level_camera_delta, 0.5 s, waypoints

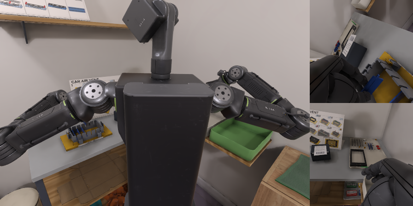R 269 292 789, -50 85 -15, -25 2 97, 81, tips 13 -10 103, 18 89 104, 3 90 105, -11 90 102, -24 88 86. L -384 453 770, -13 96 23, -77 4 -64, 2, tips 12 -31 104, 20 -46 106, 5 -46 106, -8 -35 53, -18 -34 48. Base. Camera 578, 1 40 92, 100 -4 0

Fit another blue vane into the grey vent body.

R500500501500500500500t500500500i500500500r500500500 L500535505497505498498t501497500i500501500m500502499r500500500l500500500 B500500500
